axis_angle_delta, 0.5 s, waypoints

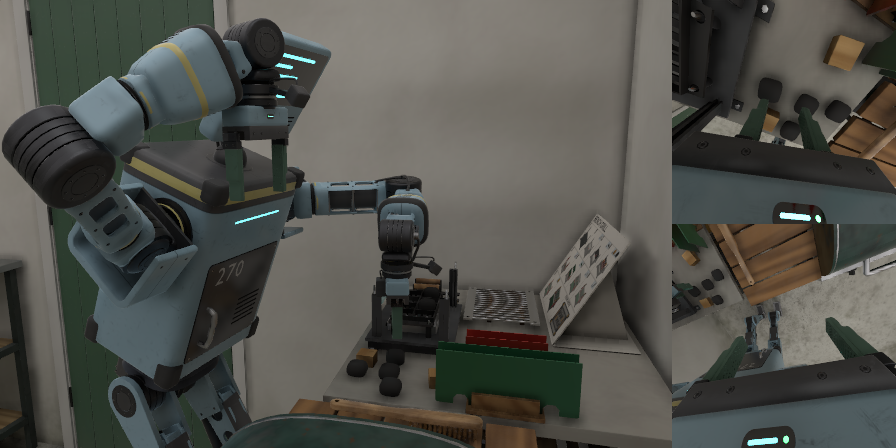R 325 -266 441, 0 0 -100, 0 -100 0, 110. L 422 114 93, 0 0 -100, 34 -94 0, 44. Base. Camera 772 -968 532, -41 90 -18, 91 41 -2

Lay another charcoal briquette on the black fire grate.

right position: 0.0 0.0 0.0
left position: 0.1 -5.2 -3.2; rotation: -0.02 0.00 -1.00 13.1; gripper: 5.4
base: 0.0 0.0 0.0
